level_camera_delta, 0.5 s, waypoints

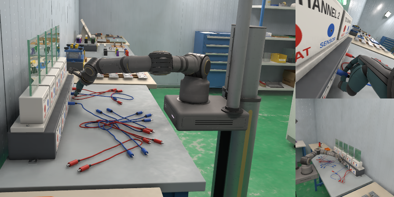R -320 409 1503, -46 89 0, -6 -3 100, 1, tips 13 28 90, 16 47 91, 6 38 52. Base. Camera 439, 1 26 97, 100 -5 0

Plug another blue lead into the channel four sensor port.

R501496500500498500503t500497500i500502500m500500500 B500500500
